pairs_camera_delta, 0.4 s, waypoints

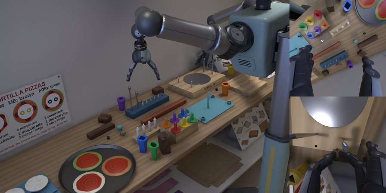R 443 -227 2187, -4 92 40, -84 -25 49, 3, tips 0 -12 144, 23 79 145, 0 9 146, -23 77 145. L -8 -98 1543, 8 88 48, -99 11 -4, 126, tips 0 76 145, 23 -74 147, 0 -74 147, -23 -74 147. Base. Camera 949, -8 -88 -47

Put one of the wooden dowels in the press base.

R: position x=-1 y=+8 z=+2 grip=-3 thumb thumb_x=+0 thumb_y=+6 thumb_z=-2 index index_x=+0 index_y=+0 index_z=+0 middle middle_x=+0 middle_y=-9 middle_z=-4 ring ring_x=+0 ring_y=+0 ring_z=+0 | L: position x=+0 y=+0 z=+0
